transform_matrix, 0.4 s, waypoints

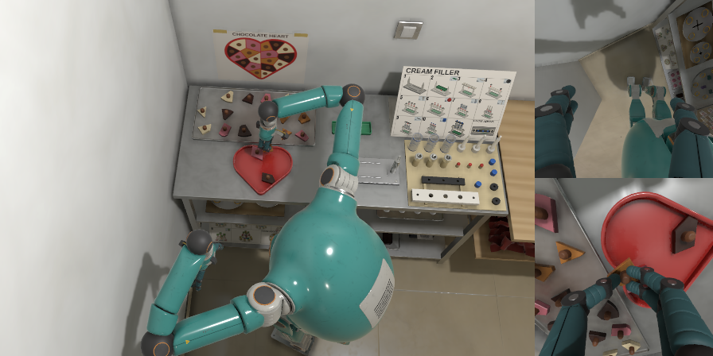R 412 -347 878, 1 -1 -100, -10 99 -1, 6, tips 0 -13 145, 12 12 147, -12 10 146. L 309 208 1024, 0 0 -100, 0 -100 0, 126, tips 0 75 145, 12 -74 147, -12 -74 147. Base. Camera -99 534 2661, 22 -38 -90, -86 -51 0
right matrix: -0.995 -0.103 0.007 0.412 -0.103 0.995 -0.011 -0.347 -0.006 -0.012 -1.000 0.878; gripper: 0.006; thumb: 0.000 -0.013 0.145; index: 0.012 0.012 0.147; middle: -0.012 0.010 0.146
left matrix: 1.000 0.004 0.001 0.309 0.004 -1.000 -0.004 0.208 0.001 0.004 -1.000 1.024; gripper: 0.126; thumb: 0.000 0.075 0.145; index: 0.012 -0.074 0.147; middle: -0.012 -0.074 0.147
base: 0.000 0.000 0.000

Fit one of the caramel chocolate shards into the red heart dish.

right matrix: -0.984 -0.180 0.008 0.405 -0.180 0.984 -0.010 -0.338 -0.006 -0.012 -1.000 0.870; gripper: 0.000; thumb: 0.000 -0.004 0.142; index: 0.012 0.003 0.144; middle: -0.012 0.004 0.144
left matrix: 1.000 0.003 0.000 0.309 0.003 -1.000 -0.004 0.208 0.000 0.004 -1.000 1.023
